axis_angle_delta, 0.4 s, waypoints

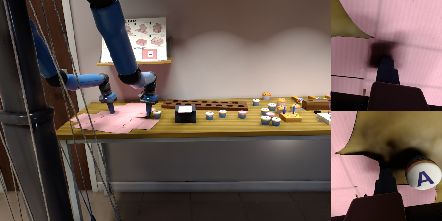R 573 -123 24, 0 12 -99, 0 -99 -12, 0. L 577 133 17, 18 -8 -98, 1 -100 8, 0. Base. Camera -672 -720 493, 89 34 -31, 35 -94 -4

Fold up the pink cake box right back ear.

right position: 0.2 1.9 2.3; rotation: 1.00 -0.02 0.00 13.1
left position: -0.2 0.1 -1.2; rotation: -0.67 0.74 -0.04 0.5; gripper: 0.1
base: 0.0 0.0 0.0
